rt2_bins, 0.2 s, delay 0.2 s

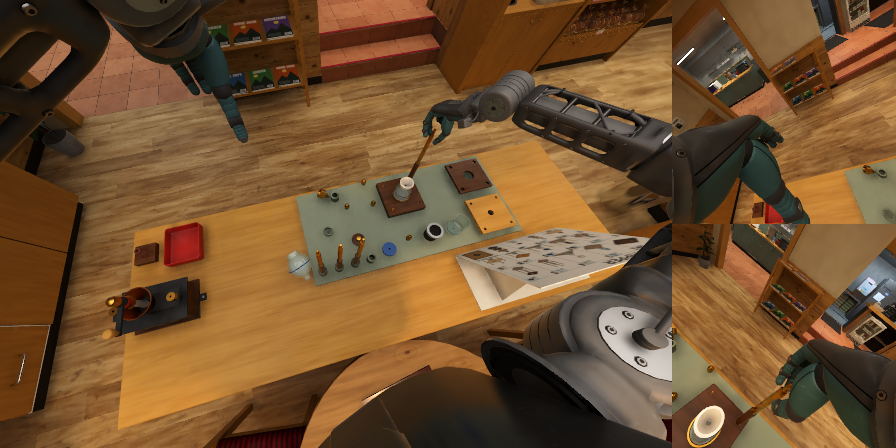R 494 -542 272, -1 0 -100, 100 -8 -1, 20, tips 15 29 124, 24 65 126, 6 64 125, -10 40 66. L 531 -39 564, 0 0 -100, -100 0 0, 96, tips 15 12 123, 21 -106 124, 4 -106 125, -13 -107 122. Head -31 67. Camera 210 -30 794, 33 -20 -92, -52 -86 0

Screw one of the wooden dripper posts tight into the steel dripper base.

0 128 128 128 128 128 185 201 128 128 128 128 128 128 128 128 128 128 128 128 128 128 128 128 128 128 0 128 128 128 128 128 128 128 128 128 128 128 128 128 128
